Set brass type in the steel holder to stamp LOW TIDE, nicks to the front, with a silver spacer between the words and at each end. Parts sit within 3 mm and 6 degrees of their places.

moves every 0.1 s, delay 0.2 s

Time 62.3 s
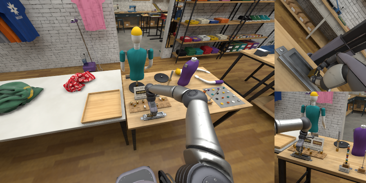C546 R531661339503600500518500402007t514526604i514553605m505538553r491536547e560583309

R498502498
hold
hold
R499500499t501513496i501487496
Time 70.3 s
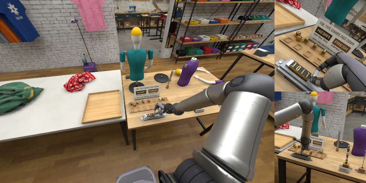C546 R535657340466594494482500598007t513525605i513552606m506537553r491535548e576552292

hold
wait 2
R499501500
R499503500
R498505500
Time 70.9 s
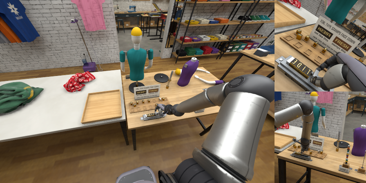C546 R535658340466594494482500598007t513525605i513552606m506538552r491536547e576552292

R498506500500501500500
R497506499
R498506499
R498505499
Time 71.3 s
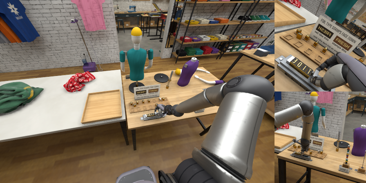C546 R535660340466594494483500599007t513525605i513552606m506538552r491536547e575553294

R498505499
R498505499
R497504499
hold
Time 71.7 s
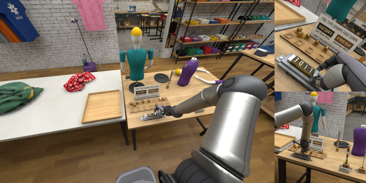C546 R535662340466594494483500599007t513525605i513552606m506538552r491536547e574555295

R498501499
hold
hold
R499500500
hold
